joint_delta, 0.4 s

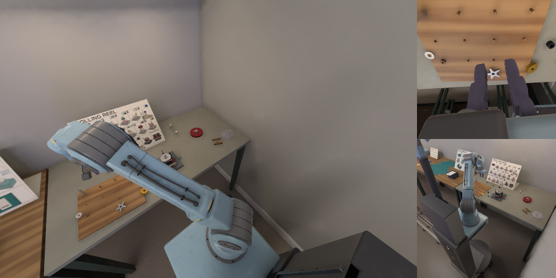R joints -37 49 -12 71 -10 73 -4, 600 324 955, -1 0 -100, 14 -99 0, 21. Torso joints 521. Base. Camera 5 135 1512, 57 -44 -70, -61 -79 0

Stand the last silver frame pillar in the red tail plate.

R491599553317427591336500 B500500500
